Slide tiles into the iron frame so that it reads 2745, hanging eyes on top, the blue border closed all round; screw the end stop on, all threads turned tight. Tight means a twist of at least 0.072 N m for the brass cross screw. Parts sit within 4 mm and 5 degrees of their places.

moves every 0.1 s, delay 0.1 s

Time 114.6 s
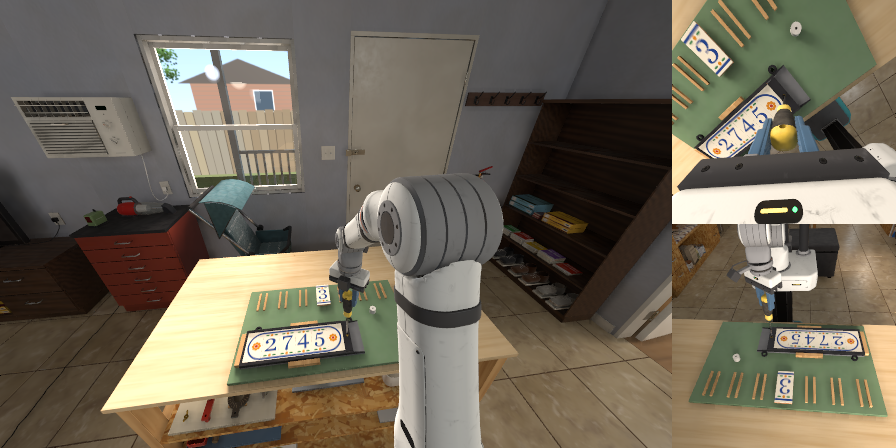C529 R506641380499600500588500452031e521529305

R500502500500514500500
R500502500500513500500
R500503500500509500500
hold
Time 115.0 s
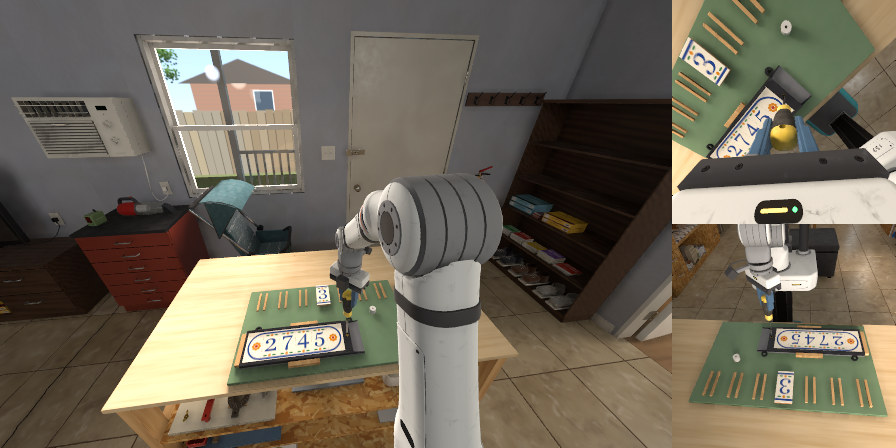C529 R506641380499600500580500439031e521529306

hold
R500503500500500500500
R500503500500496500500
R500502500500491500500
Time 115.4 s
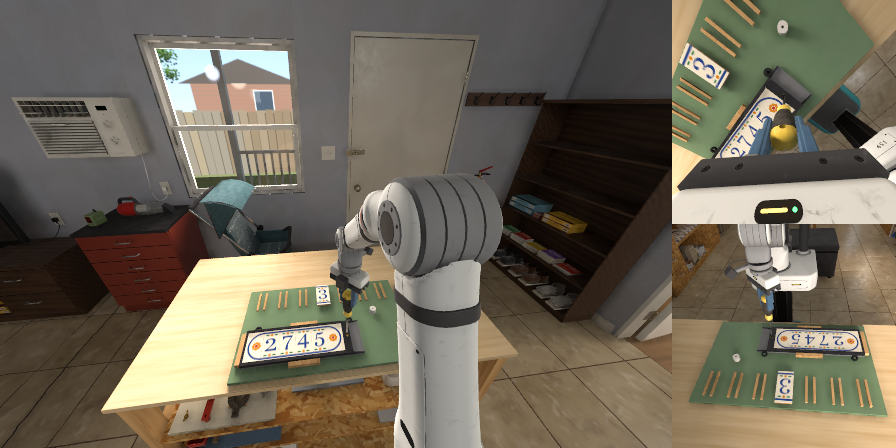C529 R506641380499600500578500437031e521529306

R500501500
R500499500500496500500
R500496500
R500493500
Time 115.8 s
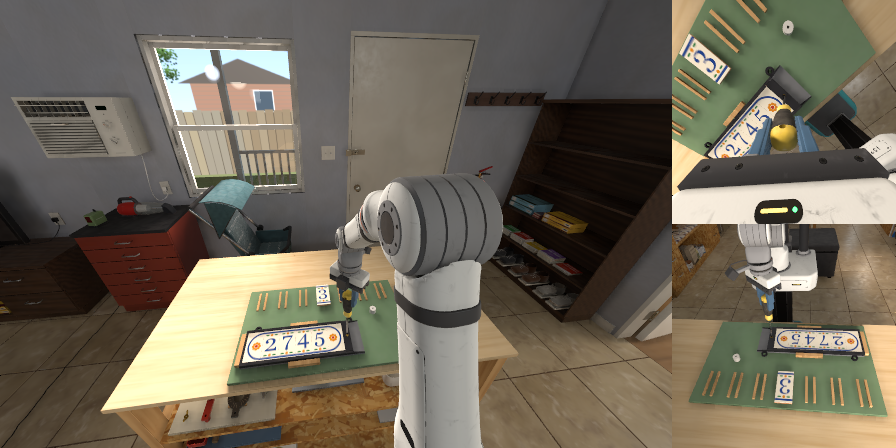C529 R506641380500600500583500444031e521529305

R500493500
hold
R500499500
hold
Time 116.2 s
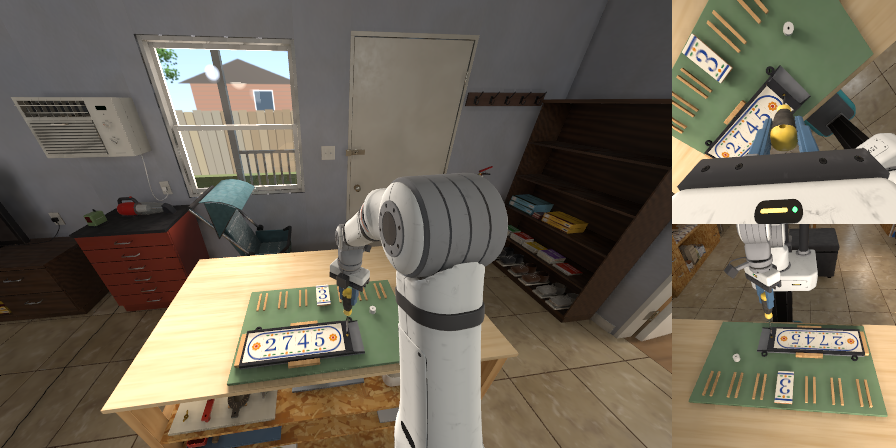C529 R506639380500600500583500444031e521529304

hold
R500492500
R503486501501499500500
R515483506503494500500
R529487512506488500500
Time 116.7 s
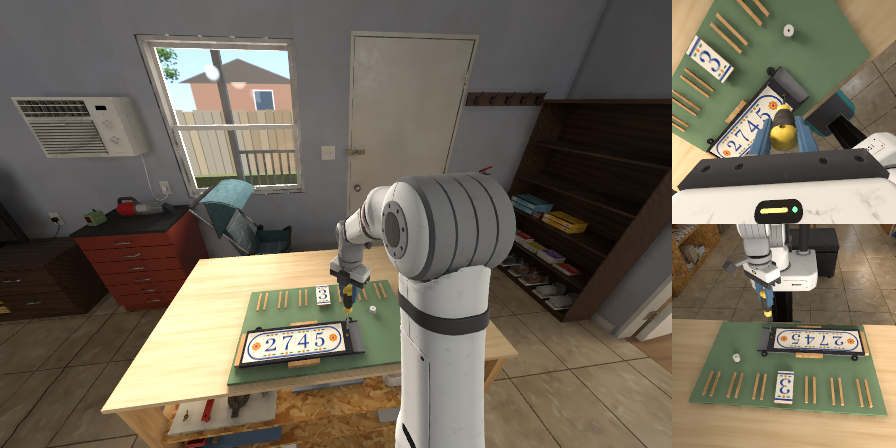C529 R508635381500600501584501446031e523528302

R541494519508483500500
R546500521510480500500
R549504522511479499500
R550504522511479498500
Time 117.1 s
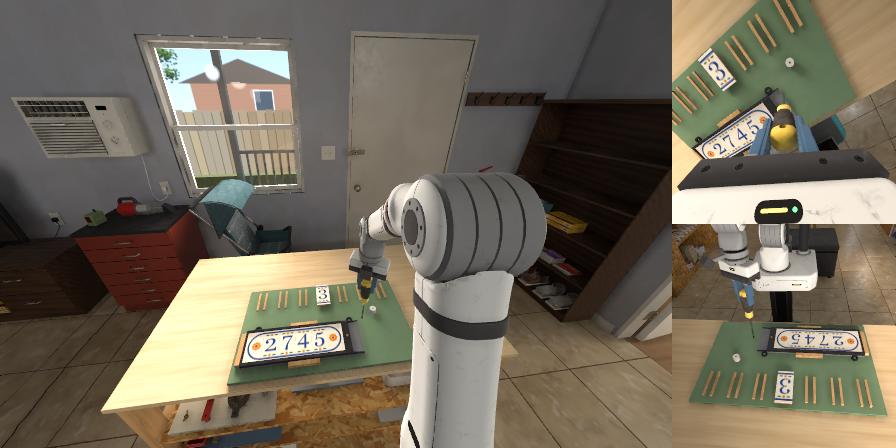C529 R525634389497599514595507470031e528528301

R550504521511479496500
R549504522512479496500
R547506521511480496500
R543508519510482496500
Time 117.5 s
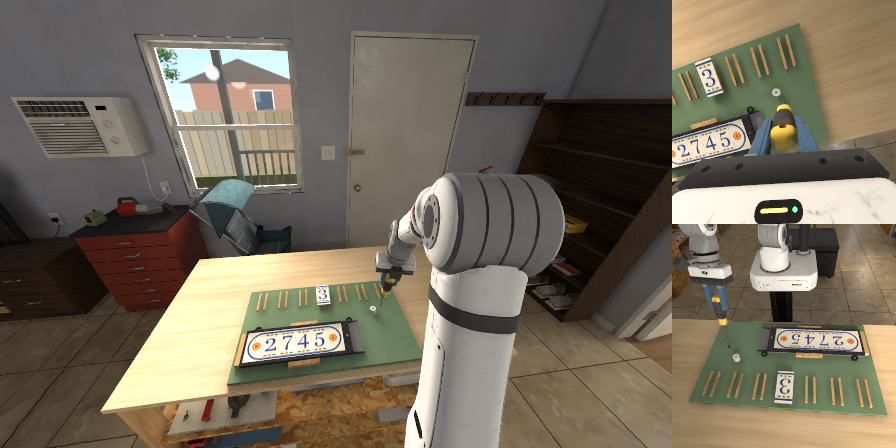C529 R542635396496596526600505496031e532528303

R530515513507488496500
R516522507504494497500
R505527502502498499500
R501527499500499500500
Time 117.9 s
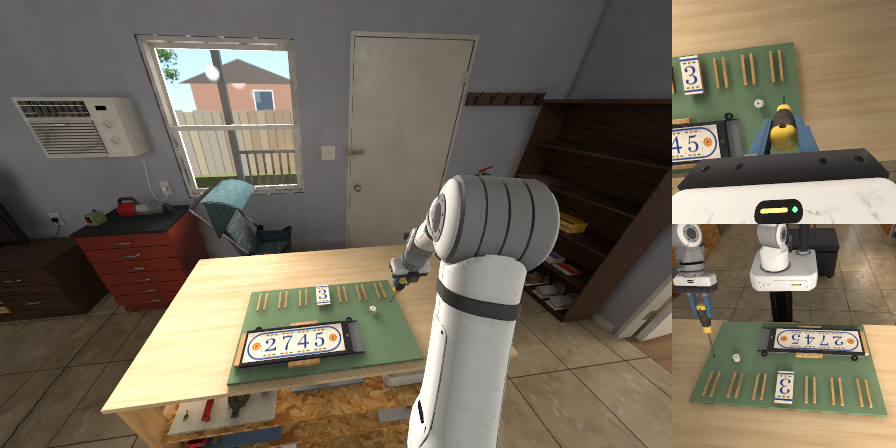C529 R553642401496594534599500511031e537531308

R501521491497500500500
R501514482494500499500
R502513476491500499500
R502515475489500499500
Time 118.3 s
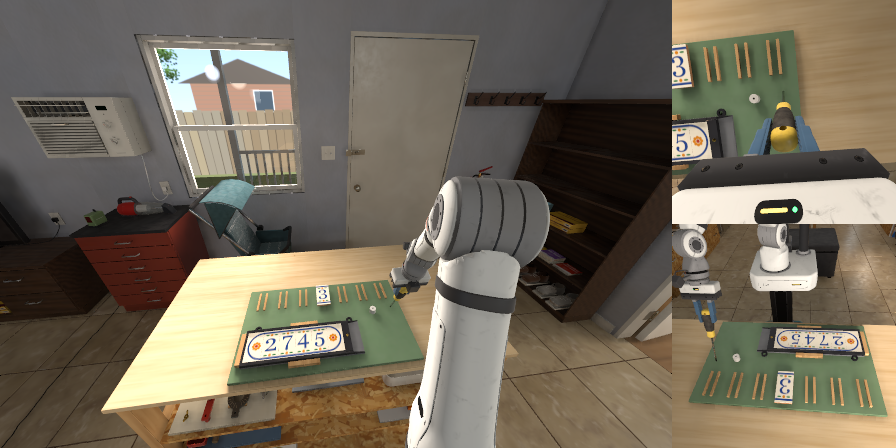C529 R554650396497595530599500511032e539532312

R503516476489500499500
R502517477489500498500
R502518478489500499500
R502519479489500499500
